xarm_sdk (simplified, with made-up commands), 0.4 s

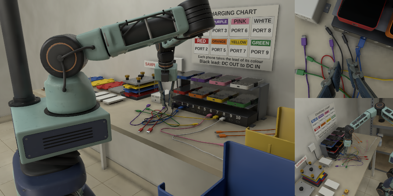R 517 255 61, 15 19 -97, 76 -65 -1, 18. Base. Camera -117 -689 417, 47 84 -28, 87 -50 -3
arm.set_servo_cartesian([517.3, 255.2, 60.9, -179.5, -14.4, 49.4])
arm.set_gripper_position(112)
base.move(0.0, 0.0, 0.0)

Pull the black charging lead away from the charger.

arm.set_servo_cartesian([537.5, 285.4, 59.4, -179.7, -17.2, 54.4])
base.move(0.2, 0.1, 0.0)
